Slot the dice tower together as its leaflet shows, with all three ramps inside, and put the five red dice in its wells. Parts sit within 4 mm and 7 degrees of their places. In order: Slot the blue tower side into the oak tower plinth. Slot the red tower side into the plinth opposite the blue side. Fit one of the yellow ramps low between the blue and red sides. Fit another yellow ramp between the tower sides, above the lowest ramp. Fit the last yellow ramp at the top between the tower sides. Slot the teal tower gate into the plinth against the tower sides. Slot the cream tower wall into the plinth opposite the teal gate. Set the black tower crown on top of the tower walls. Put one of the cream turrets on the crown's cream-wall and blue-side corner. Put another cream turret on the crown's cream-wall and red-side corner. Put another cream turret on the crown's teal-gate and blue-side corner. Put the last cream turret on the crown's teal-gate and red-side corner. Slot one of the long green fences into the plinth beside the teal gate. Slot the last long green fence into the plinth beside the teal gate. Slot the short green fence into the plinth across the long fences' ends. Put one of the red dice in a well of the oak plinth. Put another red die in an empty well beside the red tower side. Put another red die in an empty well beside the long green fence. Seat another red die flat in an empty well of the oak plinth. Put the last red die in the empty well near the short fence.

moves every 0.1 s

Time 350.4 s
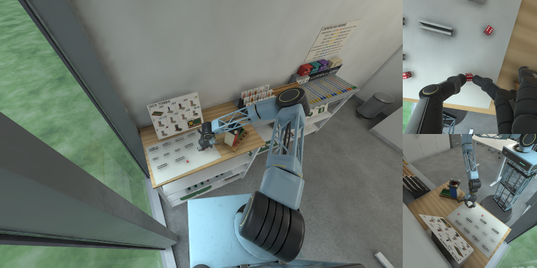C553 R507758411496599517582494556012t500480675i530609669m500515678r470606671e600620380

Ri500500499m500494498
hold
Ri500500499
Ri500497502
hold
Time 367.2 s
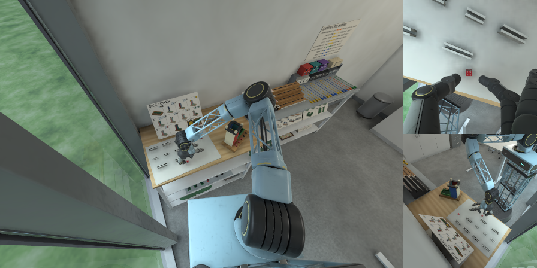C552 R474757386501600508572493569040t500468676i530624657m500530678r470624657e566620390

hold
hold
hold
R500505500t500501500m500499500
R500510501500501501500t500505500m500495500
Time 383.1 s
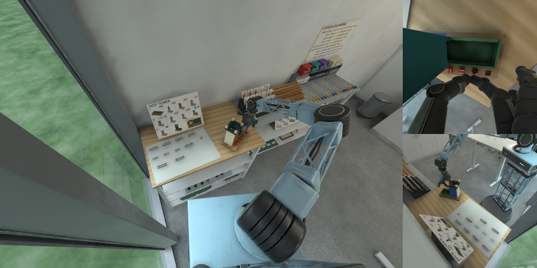C553 R585747443493599491561511578000t500490676i530605671m500509678r470605671e633623357

hold
hold
hold
R501503503500500501500
R502507504
R500511501
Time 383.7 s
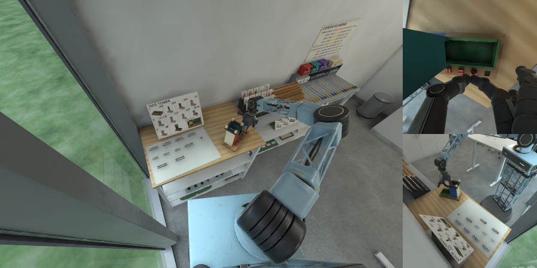C553 R585748444492599491561512578000t500490676i530605671m500509678r470605671e633624357

R497512497
R497509495
R499504497
hold
hold
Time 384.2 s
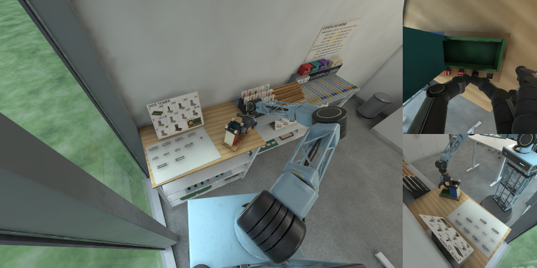C553 R584752443492599491561512578000t500490676i530605671m500509678r470605671e633626357

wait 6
R499500500
hold
hold
hold
R500501501
R499503502
R499505502
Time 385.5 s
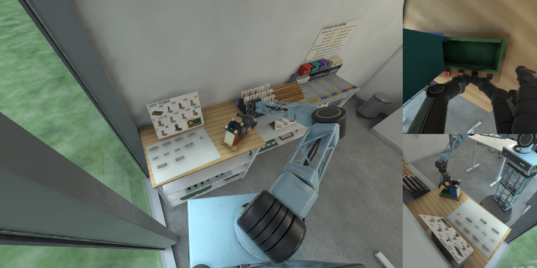C553 R584752443492599491561512578000t500490676i530605671m500509678r470605671e633627358

R499506502
R499506502
R500506501
R501505499
R502505498
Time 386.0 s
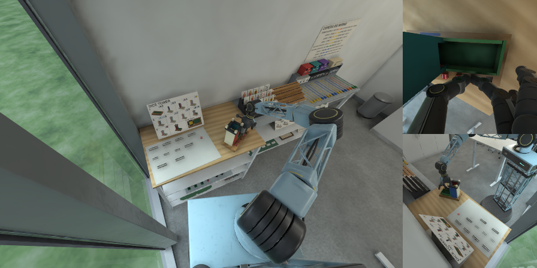C553 R584755444492599491561512578000t500490676i530605671m500509678r470605671e632629358

R502504498
R502505498
R502506498
R503507497
R504507497
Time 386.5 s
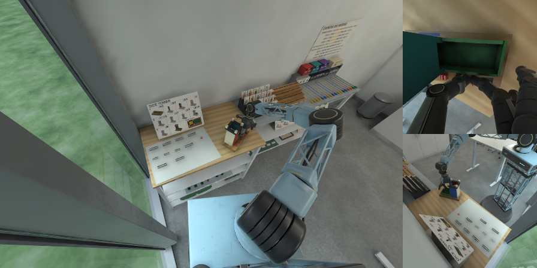C553 R584756444492599492561512578000t500490676i530605671m500508677r470605671e632629358

R505507496499501500500
hold
hold
hold
R505494496
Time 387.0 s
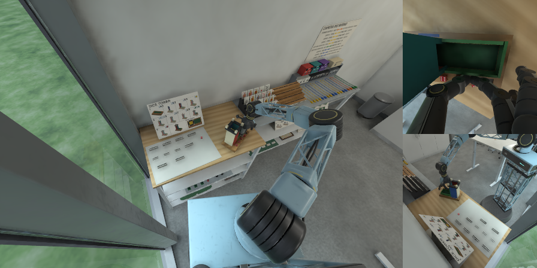C553 R584757444491599492562512578000t500490676i530605671m500508677r470605671e633630358

R506485496
R505481497
R500482499
R498488500
R499494501
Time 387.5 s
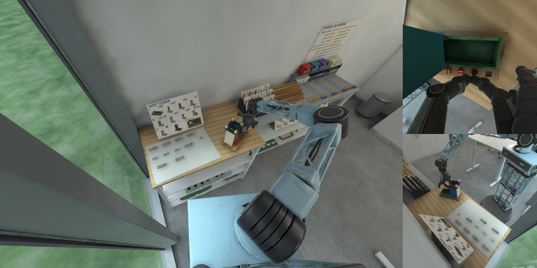C553 R585750443492599491562512578000t500490676i530605671m500509678r470605671e634625357

hold
hold
hold
hold
R501500499
hold
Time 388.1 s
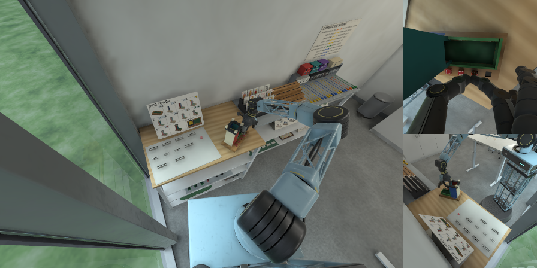C553 R585749443492599491562512578000t500490676i530605671m500509678r470605671e633625357

hold
R501499500
hold
hold
R501498500501497502500
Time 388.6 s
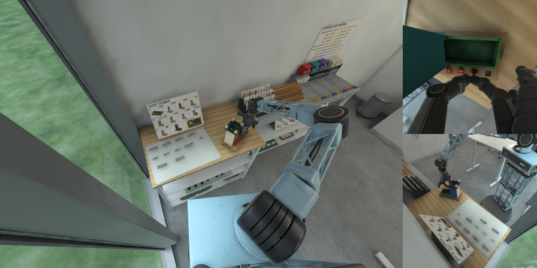C553 R585749443492599491562512578000t500490676i530605671m500509678r470605671e634625357

R503497501502493504500t500500499i500505497m500498499r500505497
R506499502504489506500t500492499i500513491m500507499r500513492
R506503502504486508500t500486500i500516489m500512500r500515489
R505507502504485509500t500487500i500515489m500512500r500514489
R502510501503487509500
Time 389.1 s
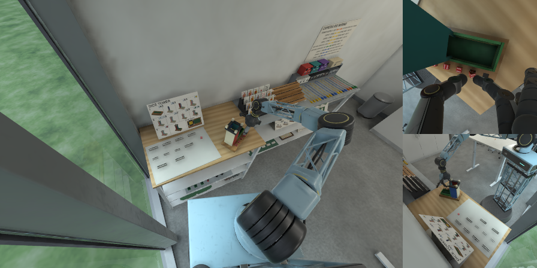C553 R587750444482598494544514589016t500480676i530621660m500519678r470619661e639630352

R500508500502490507500
R500506500501493504500
R500502500501496502500r500501499
R500502500i500502498
hold
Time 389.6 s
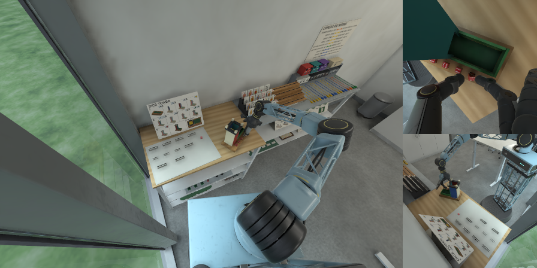C553 R588752444476597494533514593023t500476676i530623658m500522678r470624657e640636350

hold
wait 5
R500501500
R500503500
R499505500
R499506500
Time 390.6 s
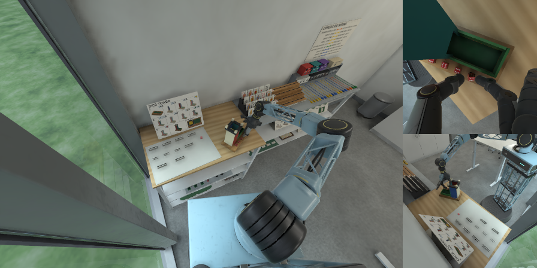C553 R587754444476597494533514593023t500476676i530623659m500522678r470625657e640637350

R500506500
R500506500
R500506500
R500506500
R500505500
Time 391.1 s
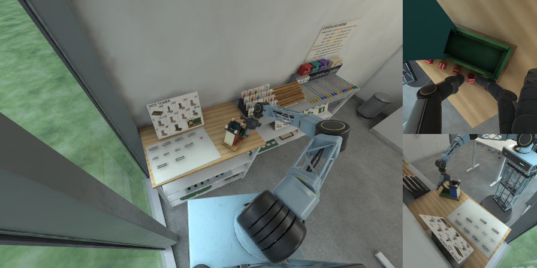C553 R588757444476597494533514593023t500476676i530623659m500522678r470625657e639639350

R500503499
hold
hold
R499500500
hold
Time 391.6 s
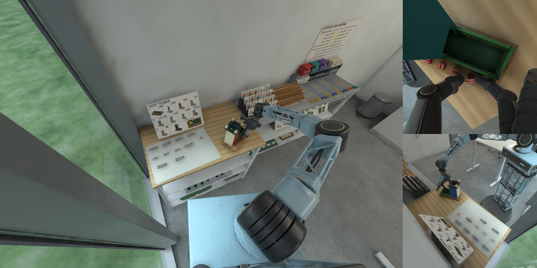C553 R588758444476597494533514593023t500476676i530623659m500522678r470625657e639639350

hold
R500500500t500501500i500502498
Rt500505500m500496500
hold
Rt500505500m500496500
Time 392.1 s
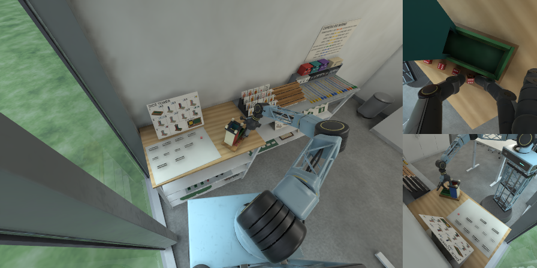C553 R587758444476597494533514593018t500479676i530622659m500520678r470625657e639639350

Rt500505500m500495500
Rt500505500
Rt500501500m500499500
R500500500t500503498i500501499m500495497r500497503
Rt500504498i500496503m500492497r500493506
